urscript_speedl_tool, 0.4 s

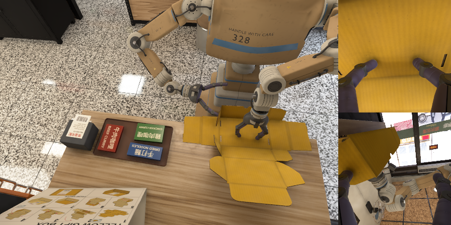R 169 806 534, 93 -6 -35, 33 -25 91, 126, tips 0 -78 144, 0 74 147. L 276 863 370, -5 98 -20, 98 1 -19, 59, tips 0 39 146, 0 -37 147. Base. Camera 882, -7 86 50, 100 8 0

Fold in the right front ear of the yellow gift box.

speedl(in_tool([0.007, 0.018, 0.037, -0.03, 0.01, 0.04]), a=5) # right
rq_move(0) # right
set_thumb([0.000, 0.006, 0.006]) # right
set_index([0.000, 0.000, 0.000]) # right
speedl(in_tool([0.000, 0.001, 0.000, 0.00, 0.00, 0.00]), a=5) # left
rq_move(135) # left
set_thumb([0.000, -0.003, -0.001]) # left
set_index([0.000, 0.000, 0.000]) # left
set_base([0.000, 0.000, 0.000])
